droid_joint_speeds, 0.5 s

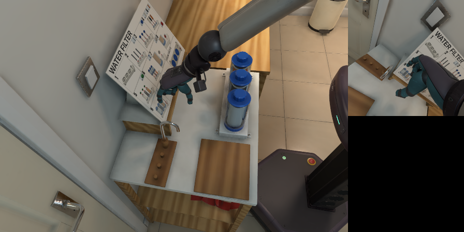R joints -4 34 3 96 -11 13 11, 636 80 252, 0 0 -100, 100 9 0, 55, tips 15 -1 124, 15 95 125, 6 44 74, -10 40 66, -21 39 60. Torso joints 801. Base. Camera 484 547 868, 19 -54 -82, -98 -20 -9

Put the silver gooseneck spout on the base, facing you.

[-0.31, 0.19, -0.26, -0.10, -0.01, -0.04, 0.28, 0.39, 0.000, -0.004, 0.000, 0.000, 0.003, 0.000, 0.000, 0.000, 0.000, 0.000, 0.000, 0.000, 0.000, 0.000, 0.000, 0.000, 0.000, 0.000, 0.000]
